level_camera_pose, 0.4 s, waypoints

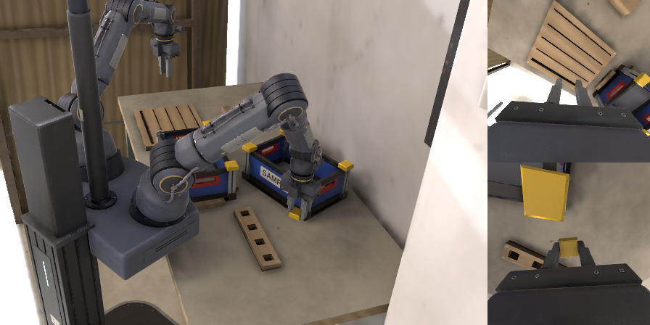R 207 1027 1326, 0 100 0, 82 0 -58, 35. L -255 863 1940, 0 100 0, 73 0 -68, 26. Base. Camera 1086, 2 54 84, 100 -4 0
R552757582500600500582500442035 L436716735500600500573500432026 B500500500

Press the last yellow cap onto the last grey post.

R528737601500600500591500459026
